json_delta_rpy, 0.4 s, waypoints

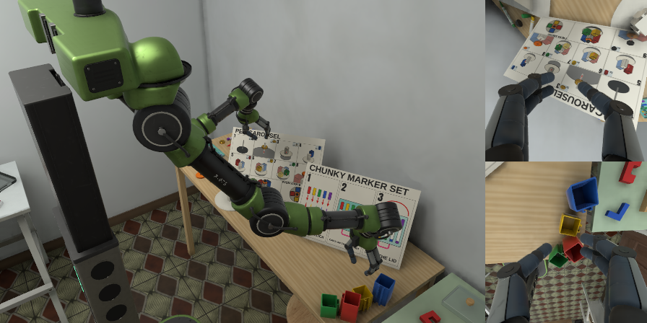R 587 -422 169, 1 -11 -99, 7 -99 11, 43, tips 0 -31 146, 12 29 147, -12 29 147. L 660 230 310, 44 -14 -89, -56 73 -39, 35, tips 0 27 145, 12 -26 146, -12 -26 146. Base. Camera -186 -962 1169, 44 70 -56, 83 -55 -3

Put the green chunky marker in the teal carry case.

{"right": {"position": {"x": -73.9, "y": 10.6, "z": -37.9}, "rotation": {"roll": 4.1, "pitch": -0.4, "yaw": -30.0}, "grip": 0.52, "thumb": {"thumb_x": 0.0, "thumb_y": -11.4, "thumb_z": -0.1}, "index": {"index_x": 0.0, "index_y": 11.7, "index_z": 0.0}, "middle": {"middle_x": 0.0, "middle_y": 11.7, "middle_z": 0.0}}, "left": {"position": {"x": -0.5, "y": 0.0, "z": 0.3}, "rotation": {"roll": -0.1, "pitch": 0.0, "yaw": 0.0}, "thumb": {"thumb_x": 0.0, "thumb_y": 0.5, "thumb_z": -0.4}, "index": {"index_x": 0.0, "index_y": -0.4, "index_z": 0.1}, "middle": {"middle_x": 0.0, "middle_y": -0.4, "middle_z": 0.1}}, "base": {"forward": 0.0, "left": -0.1, "turn_left": 0.0}}
